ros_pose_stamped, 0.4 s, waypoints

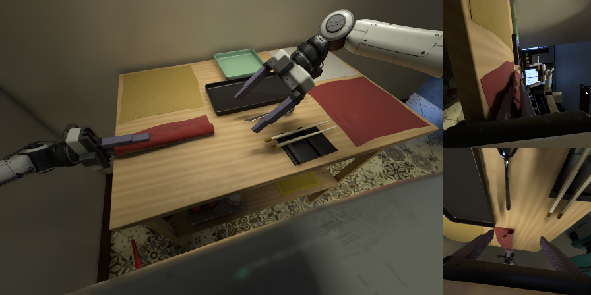R 473 -203 84, 1 71 -71, -100 0 -1, 126. L 500 98 29, 0 -100 -9, 4 -9 100, 14. Base. Head -17 54. Camera 140 -21 423, 56 -17 -81, -30 -96 0
right_pose: {position: {x: 0.4727, y: -0.2034, z: 0.0841}, orientation: {x: -0.653, y: 0.654, z: 0.267, w: 0.272}}
right_gripper: {position: 0.1263}
left_pose: {position: {x: 0.4996, y: 0.0985, z: 0.0288}, orientation: {x: 0.737, y: 0.017, z: -0.014, w: 0.676}}
left_gripper: {position: 0.0139}
base: {forward: 0.0000, left: 0.0000, turn_left: 0.000}
head: {pan: -0.300, tilt: 0.949}

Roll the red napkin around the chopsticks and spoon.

right_pose: {position: {x: 0.4726, y: -0.2035, z: 0.0842}, orientation: {x: -0.653, y: 0.654, z: 0.267, w: 0.272}}
left_pose: {position: {x: 0.5014, y: 0.0976, z: 0.0305}, orientation: {x: 0.733, y: 0.118, z: -0.104, w: 0.662}}
left_gripper: {position: 0.0095}
base: {forward: -0.0002, left: 0.0000, turn_left: 0.000}
